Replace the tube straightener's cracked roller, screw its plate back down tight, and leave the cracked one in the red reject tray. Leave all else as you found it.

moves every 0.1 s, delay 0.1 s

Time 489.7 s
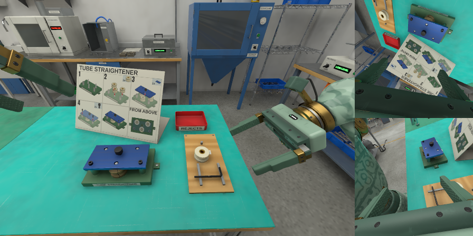C536 R536562304414550490494510599110e614578261 L441532306526577558404529504110e367516243 E507537

hold
E493510
E479533
E462557
E456567
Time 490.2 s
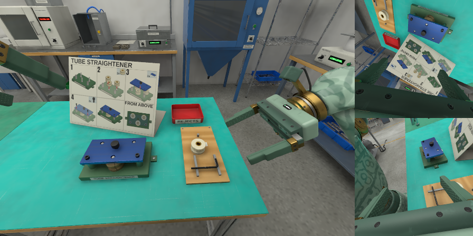C543 R530559308415550484487510599110e611576270 L435529303521577560404529497110e366514235 E503543

E464555
hold
hold
hold
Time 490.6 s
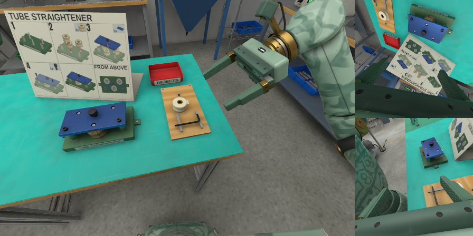C553 R521556313418550474476510597110e605572286 L427526297514577562405529486110e366510221 E496554

hold
hold
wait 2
R500497499e503495499 L500497499
R500491499e507483497 L500491498e502487492
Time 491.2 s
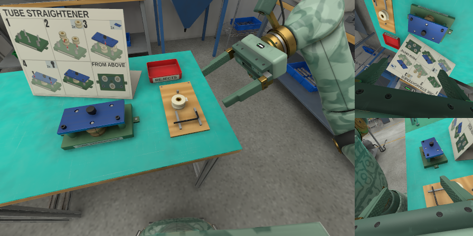C554 R520555313418550474475510596110e606572286 L427525297514577562405529485110e367510221 E496554

R501483498501500500500e509472495 L500483497501500500500e505475487
R501477497e508466494 L500477497e506468485
R500473498e506464495 L500473498e507464486
R500475500e503467496 L500475499e507465488
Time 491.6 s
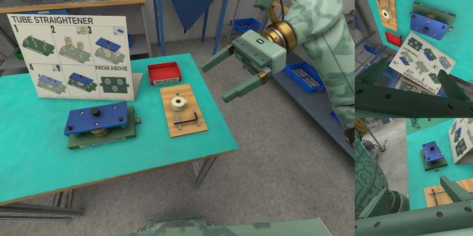C554 R520554317418551474475509596110e609566288 L427524300514577562405529486110e369505219 E496554

R500477500e502470496 L500477500e506468490
R500479500e501473496 L500479500e505470491
R500480500e501474495 L500480499e505471492
R500480500e501473495 L500479499e505471492
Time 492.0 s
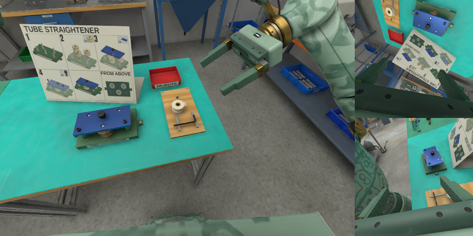C554 R520554321418550474475509596110e609563290 L426524304514577562405529486110e371500218 E496554

R500480500e501473496 L500479500e505471493
R500480500e501474496 L500480501e505471494
R500481500e500474496 L500481501e505471494
R500484500e501476495 L500484500500500500500e505471494
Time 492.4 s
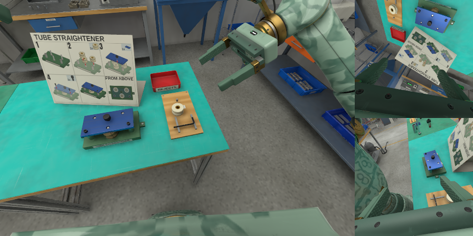C554 R520554325418550474475509596110e609560292 L426524308514577562405529486110e373497219 E496554

R500489501e501480495 L500489500e505475495
R501496501499500500500e501489497 L500496501e504486497
hold
hold
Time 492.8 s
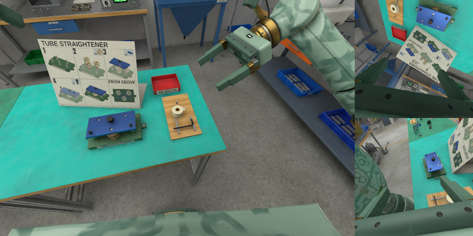C554 R520557327418550474475510596110e609560293 L426527310514577562405529486110e374495220 E496554

L500498499500500500500
hold
hold
R499498499
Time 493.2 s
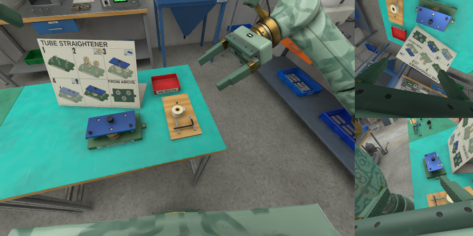C554 R520556327418550474475510596110e609560293 L426526310514577562405529486110e374495220 E496554

R497497499500501502500
R494494499499501504500e501499500
R491490499498502506500e501498500
R489487499497503508500e500499500
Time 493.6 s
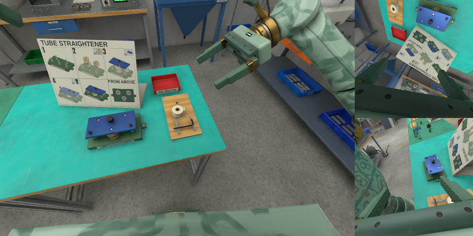C554 R517554327415545475476510597110e609559293 L426526310514577562405529485110e374494219 E496554

R486484499495504510500e501499499
R485481500494505512500e501499499
R484477501492506514500e502500499
R484474503490507516500e502500499
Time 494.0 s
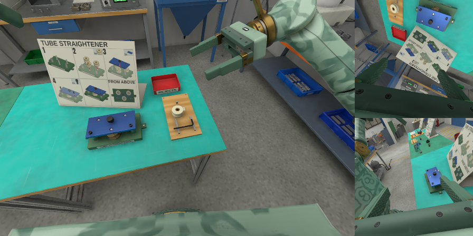C554 R511546327407528478481515597110e610559292 L426527310514577562405529485110e374495220 E496554

R484471505487508517500e502500499
R485469508484510518500e501499499
R488468513482512518500e502500498
R492469518479513518500e502500498
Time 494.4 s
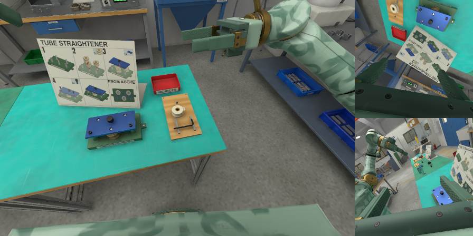C554 R504533331401499489489533594110e610558292 L426526310514577562405529486110e375494219 E496554

R495473523475514519500e502500498
R499478530472516518500e502500498
R503486535469517516500e502500498
R506496538467518515500e502500498
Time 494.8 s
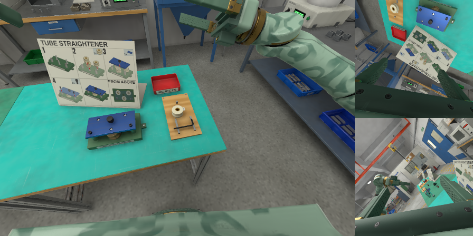C554 R503524343405475516495566575110e611558292 L426526310514577562405529485110e374494219 E496554

R509507541465519513500
R512520540463520510500
R515533538462521508500
R518545532462521505500e502500498
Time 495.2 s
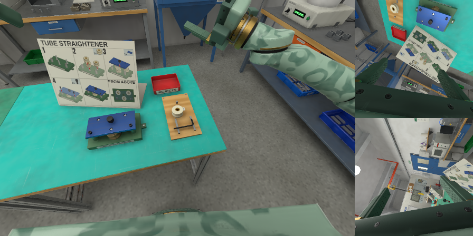C554 R508532361419480556497595530110e612557291 L426526310514577562405529485110e374495219 E496554

R520555525461520502500e502500498
R521562516462519499500e502499499
R522566505463519496500e502498499
R524568495465518493500e502498499
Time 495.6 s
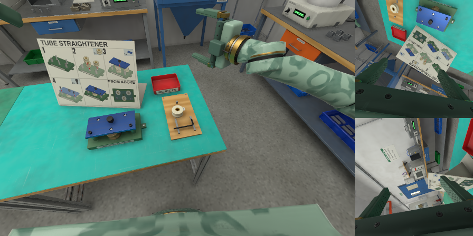C554 R517558368439519577498597474110e613557290 L426526310514577562405529485110e374494219 E496554

R525565485467516491500e502497499
R527563478468515489500e501498500
R527556472471513487500e501498500
R526549468474511487500e501498500
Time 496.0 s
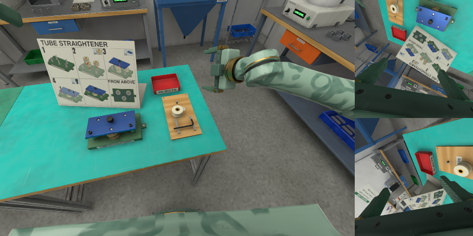C554 R528585360462561569500575434110e614557289 L426526310514577562405529485110e374494219 E496554

R526542467477509486500e500498500
R525534468480507487500e500498500
R523528469482506487500e500499501
R520522472485504488500e500499501
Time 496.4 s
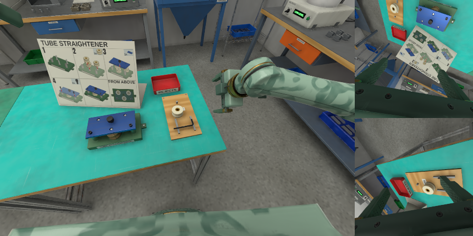C554 R539601346483585550503551414110e615557289 L426526310514577562405529486110e374495219 E496554

R517516476488503490500e499499501
R515511480490502492500e500499500
R511508484492502493500e500499501
R508505490495501495500e499499501
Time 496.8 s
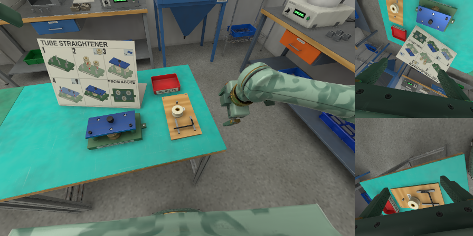C554 R546607337495593536505537407110e615556289 L426526310514577562405529486110e374494219 E496554

R504502495497500497500
hold
R500500499
hold
hold
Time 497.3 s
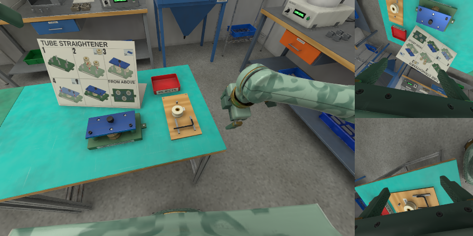C554 R547608335498594534506534406110e615556289 L426527310514577562405529486110e374495219 E496554

hold
L501500500500500499500
L503500500500500495500
L506499500500499489500e495509498
L509498501500499484500e494511497
L512496502500499478500e491517498
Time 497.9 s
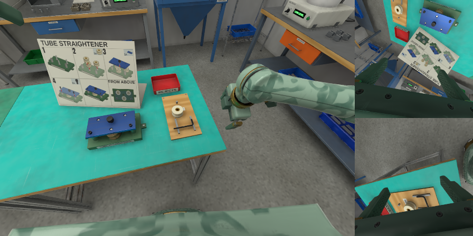C554 R547607335498594534506534406110e615556289 L428526310522575562409539485110e373498219 E496554

L516494503500499472500e488523499
L518490504499498467500e486527500
L519483505498497461500e486531503
L518477507498497455500e486537505
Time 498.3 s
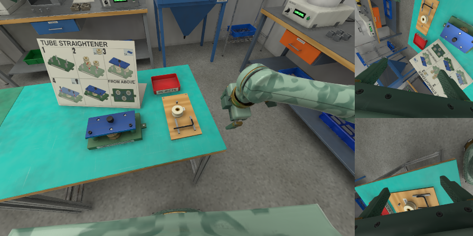C554 R547607335498594534506534406110e615556289 L435523312551559562436574482110e367509219 E496554

L515471509496497451500e487541509
L511466512493497447500e488544514
L505464517490498444500e490545519
L498466522486498441500
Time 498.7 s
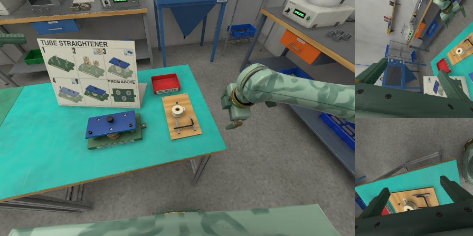C554 R547607335498594534506534406110e615556289 L441510316577514562505596472110e362527225 E496554

L492472529481498440500
L490483537476499441500
L494497543472501442500
L503513547467503446500e512536546
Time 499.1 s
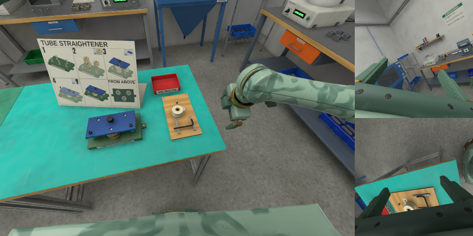C554 R547607335498594534506534406110e615556289 L438500330567468567573544448110e363545240 E496554

L516530549461504451500e518531551
L530547547457503460500e521524550
L540561539456502469500e524516547
L546570527456501479500e524509542
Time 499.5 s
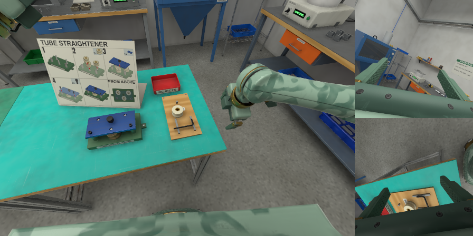C554 R547607335498594534506534406110e615556289 L446514351549475584572457445110e372556261 E496554

L544574516457499491500
L533572506461496503500
L522568497466496511500
L515563488470497516500
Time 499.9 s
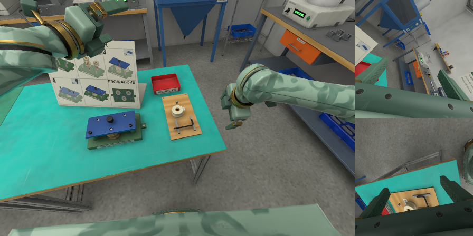C554 R547608335498594534506534406110e615556289 L463546357544523587568428485110e381556275 E496554

L510556481473499519500
L507549477475501521500
L503542475478502522500
L499534475481503522500
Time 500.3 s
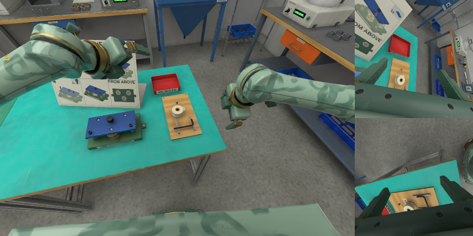C554 R547608335498594534506534406110e615556289 L467570350530565570586450510110e387552284 E496554

L496527476484504521500e513493514
L494521478486505519500
L494516481488505517500
L493511484491505515500e510492509
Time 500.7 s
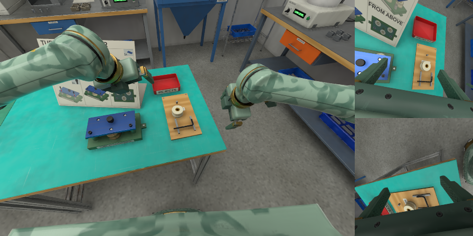C554 R547608335498594534506534406110e615556289 L465581340511585552597480512110e392548289 E496554

L494508488493504512500e508496507
L495505491495503509500e506496505
L497502494496502507500e505496504
L498501496498501504500
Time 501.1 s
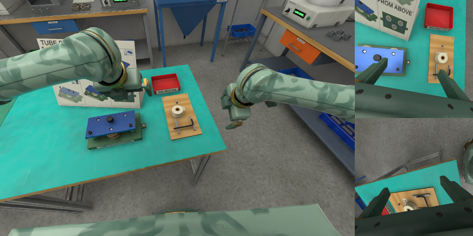C554 R547607335498594534506534406110e615556289 L462585335499590543600498507110e395546291 E496554

hold
hold
R500499500
B502501502
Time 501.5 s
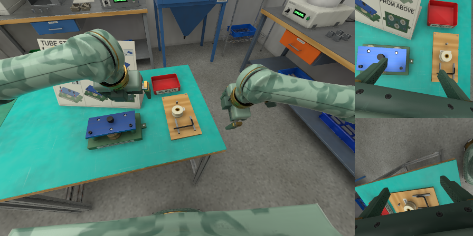C554 R547608335498594534506534406110e615556289 L462585334497591542600500507110e395547291 E496554

B506505506
B510510512
B515514518
B519518523
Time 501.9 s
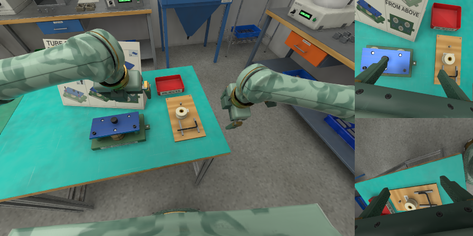C554 R547608335498594534506534406110e615556289 L462585335497591542600500507110e395547292 E496554

B522520526
B523521526
B522521526
B520518523
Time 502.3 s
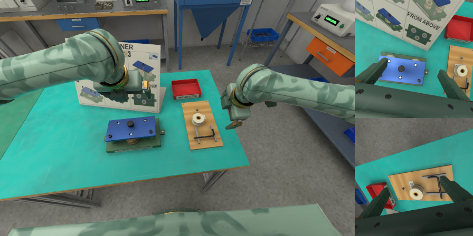C554 R547608335498594534506534406110e615556288 L462585334497591542600500507110e395546291 E496554

B517515520
B512512515
B507507508
hold
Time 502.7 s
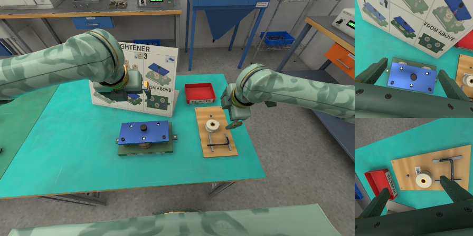C554 R547608335498594534506534406110e615556288 L462585334497591542600500507110e396547291 E496554

hold
hold
hold
hold
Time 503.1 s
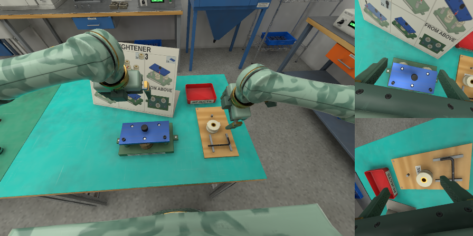C554 R547608335498594534506534406110e615556289 L462585334497591542600500507110e395547291 E496554

hold
hold
R498506493497500500460
R495513484493500500460
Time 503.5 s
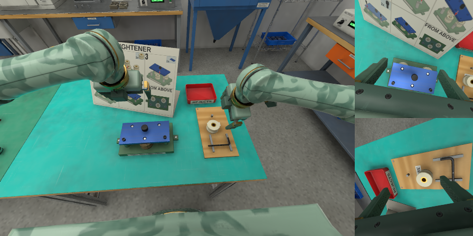C554 R546609334498595532506532406106e614557289 L462585334497591542600500507110e395547291 E496554

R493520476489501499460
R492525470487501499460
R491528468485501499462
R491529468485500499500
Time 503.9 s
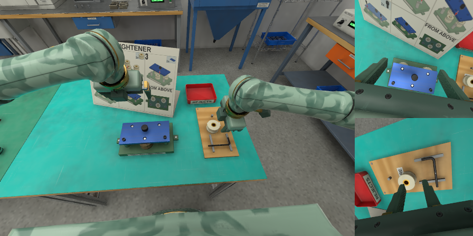C554 R543619322499599514505514401028e611560290 L462585334497591542600500507110e395547291 E496554

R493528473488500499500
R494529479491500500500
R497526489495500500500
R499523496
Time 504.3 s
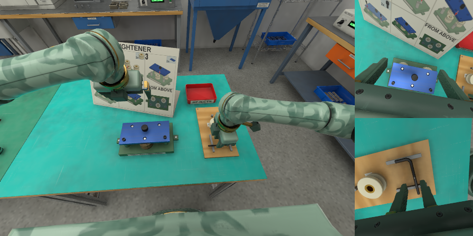C554 R540632314500600500505500400028e608567290 L462585334497591542600500507110e395547291 E496554

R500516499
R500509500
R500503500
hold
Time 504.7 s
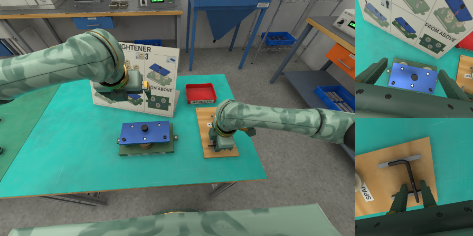C554 R540636314500600500505500400028e607569290 L462585335497591542600500507110e395547291 E496554

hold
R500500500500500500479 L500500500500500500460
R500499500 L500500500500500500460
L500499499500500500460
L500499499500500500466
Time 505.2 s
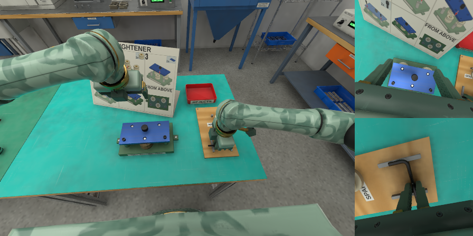C554 R540636314500600500505500400007e607569289 L462585335497591542600500507069e395547291 E496554

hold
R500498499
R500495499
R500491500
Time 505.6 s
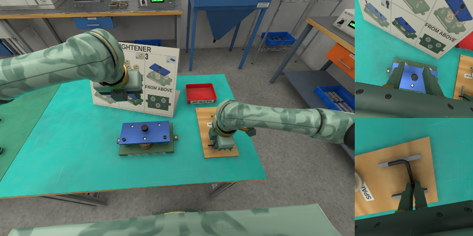C554 R540636313500600500505500400007e608569289 L462585334497591542600500507040e395546291 E496554

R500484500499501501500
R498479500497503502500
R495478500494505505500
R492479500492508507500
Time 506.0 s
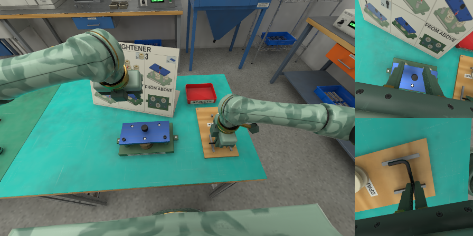C554 R540629314497600497502497400007e609564291 L462585334497591542600500507040e395546291 E496554

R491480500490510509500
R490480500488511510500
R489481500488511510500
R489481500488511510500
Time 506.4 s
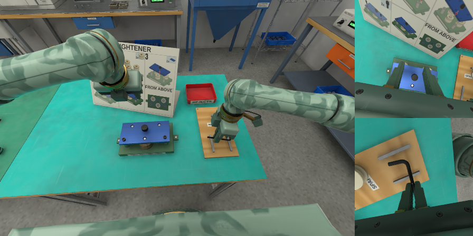C554 R535620314482597483489481402007e610561291 L462585334497591542600500507040e395546291 E496554

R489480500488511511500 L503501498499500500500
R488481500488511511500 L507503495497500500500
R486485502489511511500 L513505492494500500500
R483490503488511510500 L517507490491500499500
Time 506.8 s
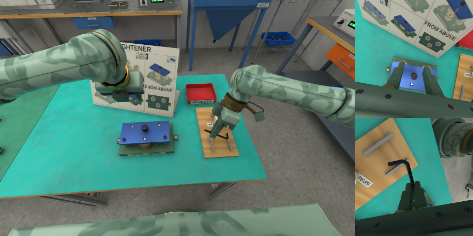C554 R530612314463588471478462410007e611560290 L464586333497592539600500507040e398546293 E496554

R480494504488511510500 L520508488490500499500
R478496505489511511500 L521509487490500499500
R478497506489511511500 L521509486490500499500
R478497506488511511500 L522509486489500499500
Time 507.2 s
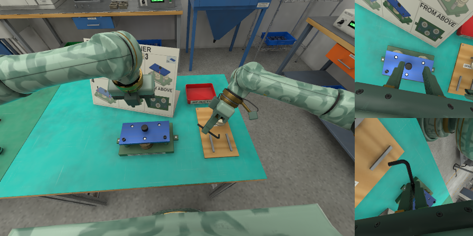C554 R522609316445575464472443423007e608565291 L473590328498597525600500507040e405545297 E496554

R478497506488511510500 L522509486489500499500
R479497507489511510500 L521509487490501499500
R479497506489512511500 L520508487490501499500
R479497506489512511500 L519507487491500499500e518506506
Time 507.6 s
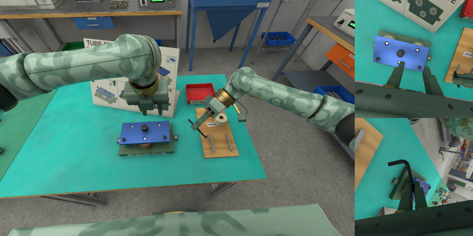C554 R512608319428559463471426440007e604570291 L482594322499600509600500506040e413546301 E496554

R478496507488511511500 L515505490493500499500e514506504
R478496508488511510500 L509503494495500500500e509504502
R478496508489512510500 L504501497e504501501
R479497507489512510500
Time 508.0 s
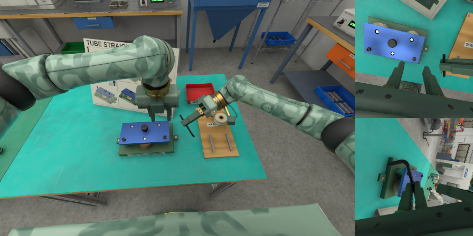C554 R503607323415540467475412459007e600577290 L488596319500600500600500506040e418547302 E496554

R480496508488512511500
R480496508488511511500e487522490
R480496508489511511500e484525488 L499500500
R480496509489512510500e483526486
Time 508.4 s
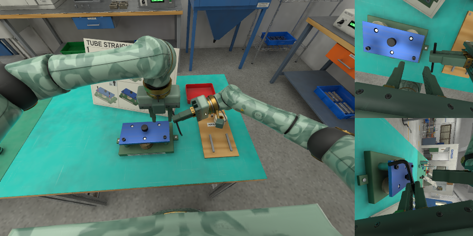C554 R494605327405520477484403479007e594586286 L488596319500600500600500506040e418547302 E496554

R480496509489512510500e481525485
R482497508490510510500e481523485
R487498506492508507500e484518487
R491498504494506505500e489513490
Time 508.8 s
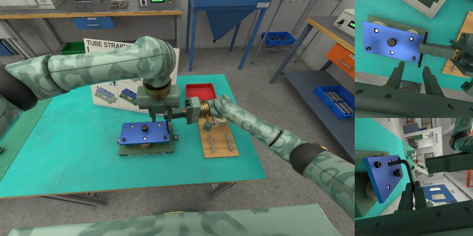C554 R486604331401503490497400496007e587596280 L488596319500600500600500506040e418547302 E496554

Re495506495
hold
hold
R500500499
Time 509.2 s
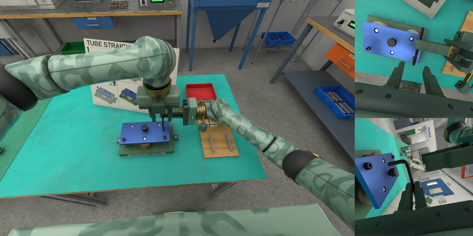C554 R484604332400500494500400500007e585597279 L488596319500600500600500506040e418547302 E496554

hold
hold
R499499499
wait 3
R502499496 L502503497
